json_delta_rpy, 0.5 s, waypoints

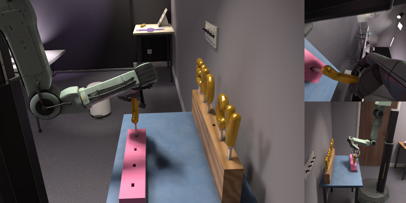R 291 349 218, 3 77 -64, -100 4 1, 25, tips 20 33 148, 31 77 150, 9 76 150, -14 51 67. Base. Camera 701 -693 670, -27 88 -39, 96 28 -4

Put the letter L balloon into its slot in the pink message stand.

{"arm": {"position": {"x": -0.6, "y": -0.9, "z": -11.8}, "grip": 0.09, "thumb": {"thumb_x": 2.7, "thumb_y": 23.9, "thumb_z": -7.7}, "index": {"index_x": -1.8, "index_y": -12.4, "index_z": -3.9}, "middle": {"middle_x": -1.3, "middle_y": -11.9, "middle_z": -4.4}, "ring": {"ring_x": 0.0, "ring_y": 0.0, "ring_z": -0.1}}, "base": {"forward": 0.1, "left": 0.0, "turn_left": 0.0}}
